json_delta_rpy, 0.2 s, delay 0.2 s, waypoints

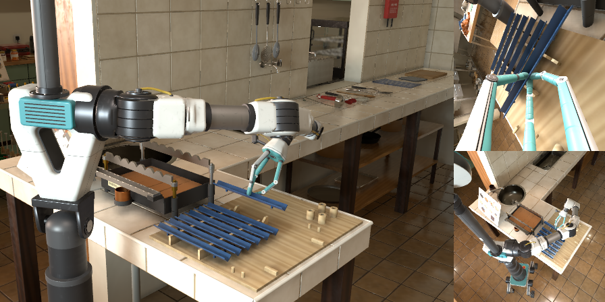R 411 -431 102, -60 37 -71, 61 -37 -70, 0, tips 0 -8 199, 4 3 200, -4 3 199. Base. Camera -1115 -669 743, 93 20 -31, 21 -98 2

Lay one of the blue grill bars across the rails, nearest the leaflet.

{"arm": {"position": {"x": 15.7, "y": 46.2, "z": 91.5}, "rotation": {"roll": 0.9, "pitch": -0.8, "yaw": -12.2}, "grip": 0.06, "thumb": {"thumb_x": 0.0, "thumb_y": 13.7, "thumb_z": -5.3}, "index": {"index_x": -16.9, "index_y": -10.8, "index_z": -8.3}, "middle": {"middle_x": 16.1, "middle_y": -10.6, "middle_z": -8.0}}, "base": {"forward": 0.5, "left": 0.4, "turn_left": 0.0}}
